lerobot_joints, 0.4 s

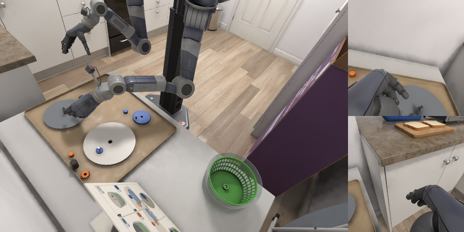R joints -65 18 70 129 -17 -90 41, 449 -199 159, 33 39 -86, 67 -74 -7, 96, tips 15 -12 123, 21 106 124, 4 106 125, -13 107 122, -28 104 102. L joints 28 31 -55 79 22 -39 67, 625 33 75, 26 -71 -65, -94 -35 1, 16, tips 15 -25 124, 15 -69 125, 7 -43 74, -10 -40 66, -21 -39 59. Torso joints 507. Base. Camera 786 674 726, -55 -37 -75, -68 72 14
{"right_j1.pos": -64.8, "right_j2.pos": 17.8, "right_j3.pos": 69.5, "right_j4.pos": 129.0, "right_j5.pos": -17.1, "right_j6.pos": -90.0, "right_j7.pos": 41.2, "right_grip.pos": 100, "right_thumb_x.pos": 15.0, "right_thumb_y.pos": -12.0, "right_thumb_z.pos": 123.1, "right_index_x.pos": 21.1, "right_index_y.pos": 105.7, "right_index_z.pos": 124.2, "right_middle_x.pos": 4.0, "right_middle_y.pos": 106.3, "right_middle_z.pos": 125.3, "right_ring_x.pos": -12.5, "right_ring_y.pos": 106.7, "right_ring_z.pos": 121.6, "right_little_x.pos": -28.1, "right_little_y.pos": 104.4, "right_little_z.pos": 102.2, "left_j1.pos": 27.6, "left_j2.pos": 30.8, "left_j3.pos": -55.5, "left_j4.pos": 79.2, "left_j5.pos": 22.1, "left_j6.pos": -38.6, "left_j7.pos": 66.9, "left_grip.pos": 17, "left_thumb_x.pos": 15.2, "left_thumb_y.pos": -24.9, "left_thumb_z.pos": 124.5, "left_index_x.pos": 15.0, "left_index_y.pos": -69.2, "left_index_z.pos": 125.2, "left_middle_x.pos": 6.6, "left_middle_y.pos": -43.4, "left_middle_z.pos": 73.9, "left_ring_x.pos": -9.9, "left_ring_y.pos": -40.4, "left_ring_z.pos": 65.8, "left_little_x.pos": -21.4, "left_little_y.pos": -39.0, "left_little_z.pos": 59.3, "t1.pos": 507.2, "forward.pos": 0.0, "left.pos": 0.0, "turn_left.pos": 0.0}

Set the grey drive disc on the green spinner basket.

{"right_j1.pos": -64.7, "right_j2.pos": 17.9, "right_j3.pos": 69.5, "right_j4.pos": 129.0, "right_j5.pos": -17.1, "right_j6.pos": -90.0, "right_j7.pos": 41.1, "right_grip.pos": 100, "right_thumb_x.pos": 14.9, "right_thumb_y.pos": -12.0, "right_thumb_z.pos": 123.1, "right_index_x.pos": 21.1, "right_index_y.pos": 105.6, "right_index_z.pos": 124.3, "right_middle_x.pos": 3.9, "right_middle_y.pos": 106.3, "right_middle_z.pos": 125.3, "right_ring_x.pos": -12.6, "right_ring_y.pos": 106.7, "right_ring_z.pos": 121.6, "right_little_x.pos": -28.2, "right_little_y.pos": 104.3, "right_little_z.pos": 102.2, "left_j1.pos": 26.4, "left_j2.pos": 31.0, "left_j3.pos": -55.1, "left_j4.pos": 78.0, "left_j5.pos": 21.1, "left_j6.pos": -37.8, "left_j7.pos": 67.8, "left_grip.pos": 17, "left_thumb_x.pos": 15.2, "left_thumb_y.pos": -24.4, "left_thumb_z.pos": 124.3, "left_index_x.pos": 14.8, "left_index_y.pos": -69.0, "left_index_z.pos": 125.1, "left_middle_x.pos": 6.5, "left_middle_y.pos": -43.7, "left_middle_z.pos": 73.6, "left_ring_x.pos": -9.9, "left_ring_y.pos": -40.5, "left_ring_z.pos": 65.3, "left_little_x.pos": -21.1, "left_little_y.pos": -39.1, "left_little_z.pos": 58.9, "t1.pos": 507.2, "forward.pos": 0.0, "left.pos": 0.0, "turn_left.pos": 0.0}
